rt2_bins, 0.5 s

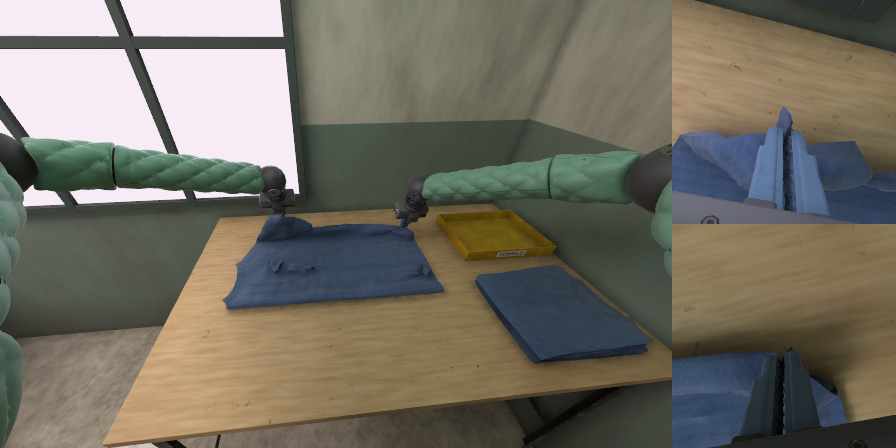R 972 -149 62, 34 8 -94, 23 -97 0, 4. L 881 318 144, 53 12 -84, 24 -97 0, 4. Base. Head 8 35. Camera 153 14 629, 81 11 -58, 14 -99 0

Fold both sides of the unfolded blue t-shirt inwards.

0 114 123 132 135 104 127 255 97 121 143 131 116 128 240 128 128 128 128 128
